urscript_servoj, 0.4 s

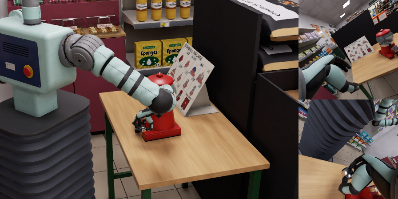R joints 18 58 -42 96 116 -77 -64, 321 -266 107, 1 -1 -100, -25 97 -1, 14, tips 15 20 90, 14 57 92, 6 36 55. L joints 16 26 33 119 112 -128 34, 404 335 372, 11 -34 -93, -88 41 -25, 44, tips 12 -11 105, 18 -67 105, 3 -68 105. Torso joints 362. Base. Camera -1063 -1230 1037, 75 51 -42, 56 -83 0
servoj([0.3170, 1.0186, -0.7320, 1.6834, 2.0282, -1.3407, -1.1241]) # right
rq_move(211) # right
set_thumb([0.015, 0.020, 0.090]) # right
set_index([0.014, 0.057, 0.092]) # right
set_middle([0.006, 0.036, 0.055]) # right
servoj([0.2847, 0.4567, 0.5792, 2.0765, 1.9491, -2.2309, 0.5876]) # left
rq_move(116) # left
set_thumb([0.012, -0.011, 0.105]) # left
set_index([0.018, -0.067, 0.105]) # left
set_middle([0.003, -0.068, 0.105]) # left
set_torso([0.362])
set_base([0.000, 0.000, 0.0000])

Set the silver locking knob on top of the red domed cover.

servoj([0.4782, 1.1484, -0.7180, 1.8518, 2.2295, -1.4730, -0.9389]) # right
rq_move(254) # right
set_thumb([0.014, 0.025, 0.088]) # right
set_index([0.015, 0.050, 0.089]) # right
set_middle([0.006, 0.037, 0.053]) # right
rq_move(117) # left
set_middle([0.003, -0.067, 0.105]) # left
set_base([0.000, 0.000, 0.0006])
